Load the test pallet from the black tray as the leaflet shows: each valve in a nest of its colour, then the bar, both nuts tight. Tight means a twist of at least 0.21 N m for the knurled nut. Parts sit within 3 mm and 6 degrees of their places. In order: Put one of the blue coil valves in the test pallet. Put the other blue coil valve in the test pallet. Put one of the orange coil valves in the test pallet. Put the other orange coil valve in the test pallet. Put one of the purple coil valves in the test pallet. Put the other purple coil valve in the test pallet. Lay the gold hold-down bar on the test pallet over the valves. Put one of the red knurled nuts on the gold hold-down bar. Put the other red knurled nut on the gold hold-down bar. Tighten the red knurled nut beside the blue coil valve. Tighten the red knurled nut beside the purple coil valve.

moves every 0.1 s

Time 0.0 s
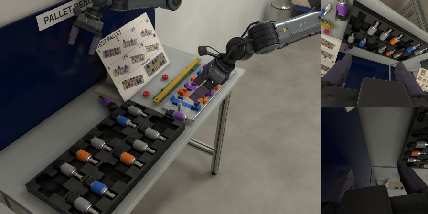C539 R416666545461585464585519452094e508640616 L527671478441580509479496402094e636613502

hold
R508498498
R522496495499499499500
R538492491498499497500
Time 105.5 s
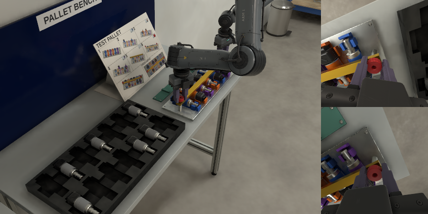C539 R578723623500600500584500554031e653625640 L520723533500600500406500467030e567638474

R500500500500553500510 L498501501500555500510
R501500500500533500508 L498501500501534500509
R501500500500511500500
L499501500500502500500
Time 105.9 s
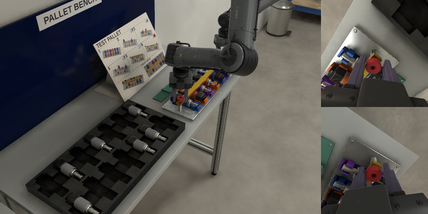C539 R579723624501600500599499515040e653621623 L519723533500600500400500508039e559634469

L500500501
R497499498
R497499498500495500500 L500500500500496500500
R498500499500475500500 L500500501500475500500e515507507
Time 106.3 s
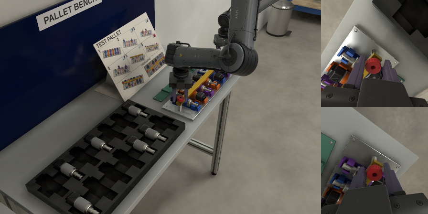C539 R578723623500600500597500524039e653622624 L519723533500600500400500501039e559634470

R499500500500453500500 L500500501500453500500
R501500501500444500500 L502501501500444500500e531514518
R500500500499442500500 L500500500500442500500
R500500499499442500500 L500500500500442500500e536513527
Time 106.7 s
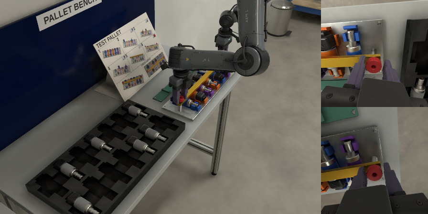C539 R579723623500600500546500589039e651627649 L519723533500600501434501425039e571640477

R499500500500443500500 L499500500499443500500
R500500500500442499500 L501500500499442500500e537510535
R499500499500442499500 L500500500499442500500
R500500499499443500500 L500500500500443500500
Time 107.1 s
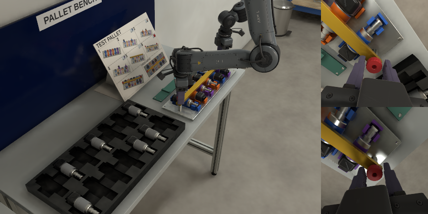C539 R578723623500600501459499591039e640630674 L519723533500600501517500401039e587645493

R500500500499443500500 L499500500500443500500
R500500499499443499500 L500500499499442500500
R500500499500443499500 L500500500499442500500
R500499498499443500500 L499499500499443500500
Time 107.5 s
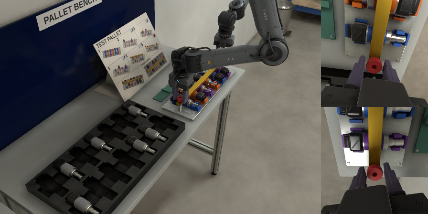C539 R579723623500600501403500526039e626630689 L519723533501600500588500452039e598645505

R499500499499443500500 L499499500500443501500
R500500499500442499500 L500500500500443501500
R500500499500442499500 L500500499499443500500
R500500499499443499500 L499500500499443500500
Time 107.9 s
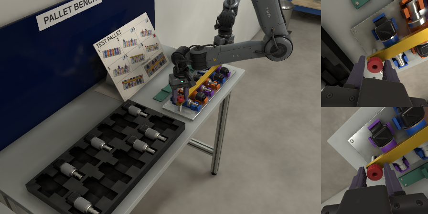C539 R578723623500600501419501441039e612630698 L519723533500600500593500537039e603643511

R500500499499443499500 L499500501500443500500
R501500499499443500500e471499509 L500500500500442500500
R500500500500443500500 L500500500500442500500
R500500500500442499500 L500500500500443500500
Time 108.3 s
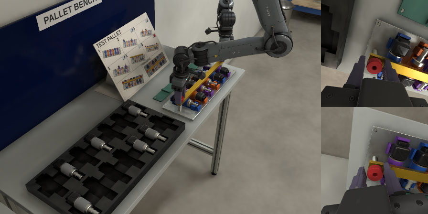C539 R579723623500600501495501400039e598630702 L519723533500600501529499596039e605643517

R500500500500442499500 L500500500499443500500e498502515
R500500500500443500500 L500500500499442499500
R500500500500447500500 L500500501500446499500
R500500500500467499500 L500500499500467500500
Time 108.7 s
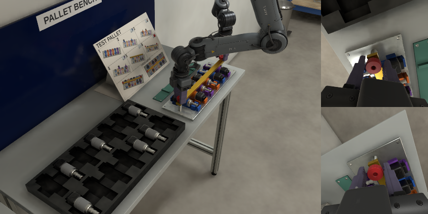C539 R578723623499600501569501428039e582629703 L519723533500600501450499587039e603644526

L500500499
L501500499499499500500
hold
R500501500500500500500
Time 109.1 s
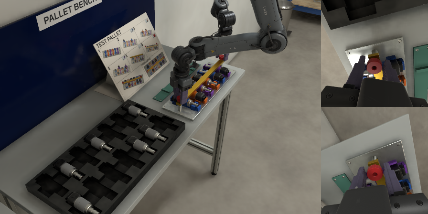C539 R579723623500600501572500430039e581629702 L519723533500600500447500585039e603644526

hold
R500500500
R499499500500500500481 L499500500500501500480
hold
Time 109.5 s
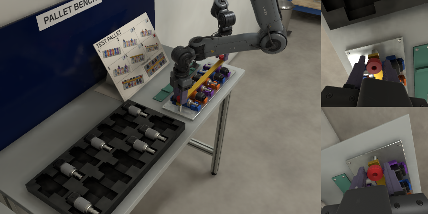C539 R578723623500600501572500431038e581629702 L519723533500600500447500585039e603644526

R500500500 L500500500
hold
hold
hold
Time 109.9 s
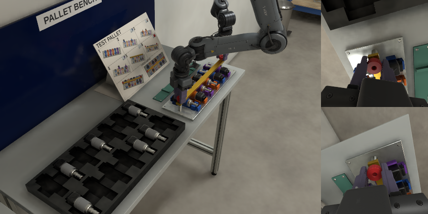C539 R579723623500600501572500431030e581629702 L519723533500600500448500585030e603644526

R500500500500504500500 L500500500500504500500
R500500500500524500500 L500500500500524500500
R500501500500546500500 L500500500500546500500
R500501500500555500500e536501499 L500500500500556500500
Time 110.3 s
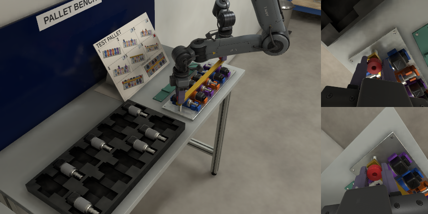C539 R579723623500600500533500406030e588629702 L519723533500600500492500600030e604644522

R500501500500556501500 L500500500500559500500
R500501500500557501500 L500500499500559500500
R500501500500557500500 L500500499500559500500
R500501500500557500500 L500500499500558500500
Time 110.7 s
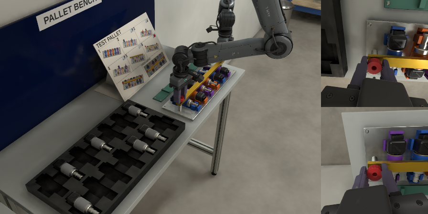C539 R579723623500600500449500414030e602630701 L519723533500600500573500569030e604643515

R500501500500557500500 L500500499500558500500
R500501500500557500500e533500487 L500500498500559500500
R500501500500557500500 L499500498500559500500
R500501500500556500500 L499500498500558500500
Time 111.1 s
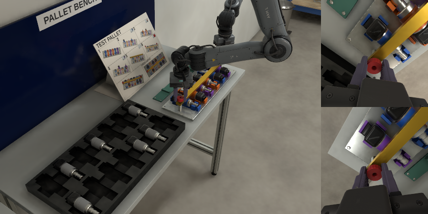C539 R579723623500600500401500483030e617630695 L519723533500600501599500487030e602643509

R500501500501556500500 L499500498500558500500
R500501500501557500500e531501477 L498500498500559501500
R500501500500557500500 L498500498500559501500
R500501500500557500500 L498500499500558501500
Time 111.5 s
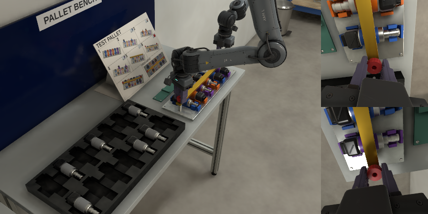C539 R578723623500600500423500564030e631630685 L520723533501600501552500415030e595645502

R500501500501556500500 L497500499500558501500e472499468
R500501500501556500500 L497500499500559501500
R500501500500557500500 L497500499500559501500e464492460
R500501500500557500500 L497500500500558501500
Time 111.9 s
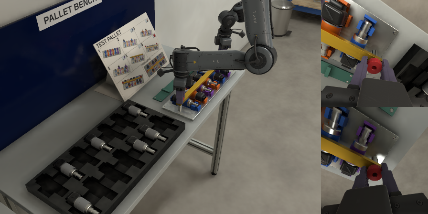C539 R578723623500600500499500600030e643629669 L520723533501600500466500406030e582643487

R500501500501557500500 L497500500501558501500e462487463
R500501500501557500500 L497500500501558501500
R500501500500557500500 L497500500501559501500e465485474
R500501500500556500500 L498500501501559500500
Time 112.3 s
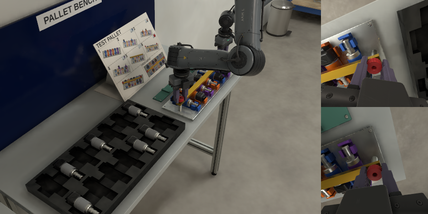C539 R578723623500600500576500565030e652626644 L520723533500600500405500468030e566638474

R500501500501553500510 L498500501501554500510
R500501500501533500509 L498500501501533500509e485492491
R501501500500511500500 L499500501501512500500
hold
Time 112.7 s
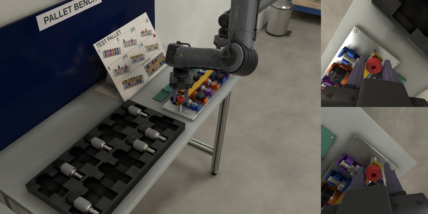C539 R579724623500600500595500531040e653622628 L519723533500600500400500508039e559634469

R498500499500500500500 L499500500
R498499499
R499499499500496500500 L500500500500496500500
R500500500500475500500 L500500501500475500500
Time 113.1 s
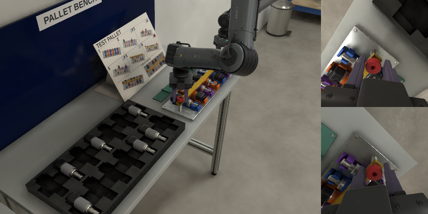C539 R579723623500600500593500538039e653623628 L519723533500600500400500501039e559634469

R499500501500453500500 L500500501500453500500e523511513
R500500502500444500500 L501500502500444500500
R500500500500442500500 L501501500500442500500e533514522
R500500499499442500500 L499500499500442500500
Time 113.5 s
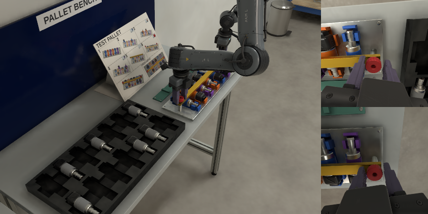C539 R578723623500600501532499595039e650628654 L519723533500600501434501425039e571639477

R499500500499442499500 L500500500500442500500e537513531
R500500499500442499500 L500500501499442500500
R500500500500443500500 L500500500499442500500
R500500500499443500500 L500500500500443500500e533504534
